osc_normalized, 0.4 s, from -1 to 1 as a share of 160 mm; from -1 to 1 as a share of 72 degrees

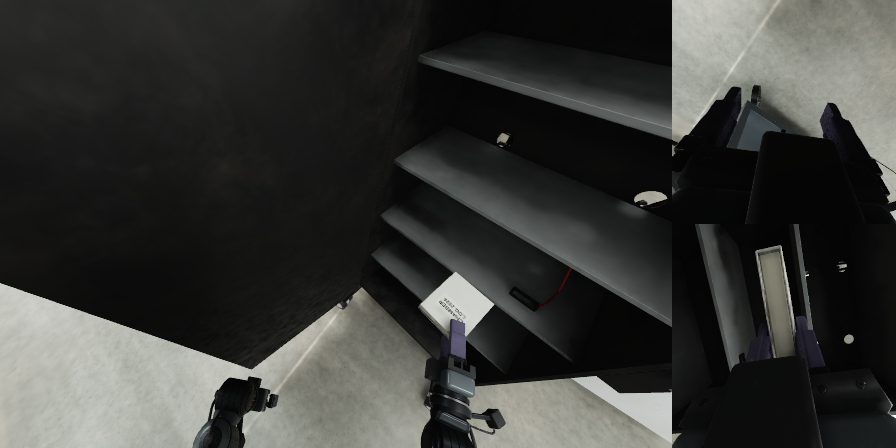R 393 -233 1186, 97 -23 -1, 1 0 100, 28. L 204 248 847, 0 0 -100, 0 -100 0, 94. Base. Head 8 52. Camera 234 10 1726, 61 9 -79, 14 -99 0

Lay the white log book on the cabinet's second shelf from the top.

[0.418, 0.030, 0.341, -0.004, -0.005, -0.019, 1.00, 0.000, 0.000, 0.000, 0.000, 0.000, 0.000, -1.00, 0.000, 0.000, 0.000, 0.000, 0.000]
